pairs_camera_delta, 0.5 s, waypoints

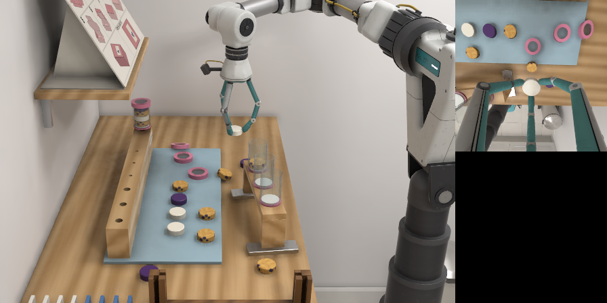R 19 -65 1765, -2 90 44, 46 -38 80, 37, tips 0 -25 199, 22 13 199, -22 13 199. Base. Camera 868, 1 -90 -43

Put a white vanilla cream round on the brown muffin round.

position x=+53 y=+1 z=-126 rotation rx=-0.2 ry=+0.1 rz=-0.3 grip=-3 thumb thumb_x=+0 thumb_y=+2 thumb_z=-1 index index_x=-1 index_y=-1 index_z=+0 middle middle_x=+1 middle_y=-2 middle_z=-1 | base forward=+0 left=+0 turn_left=+0.0
